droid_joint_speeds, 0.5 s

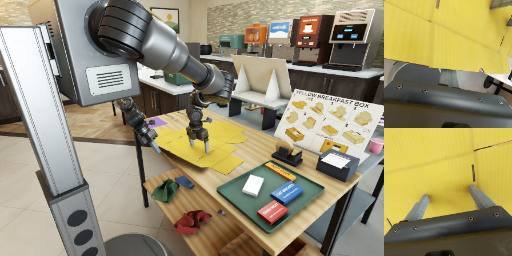R joints 61 5 -102 68 -60 -30 -35, 508 -46 796, 18 1 -98, 8 -100 0, 95. L joints 42 33 -109 111 -7 -52 -53, 330 82 794, 32 -38 -87, 8 -90 42, 0. Torso joints 876. Base. Camera -181 -748 1349, 61 68 -41, 73 -68 -2

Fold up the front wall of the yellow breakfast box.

[0.00, 0.00, 0.00, 0.00, 0.00, 0.00, 0.00, 0.14, 0.23, 0.03, 0.17, 0.14, -0.57, 0.03, 0.47, 1.00, 0.000, 0.000, 0.000, 0.000]
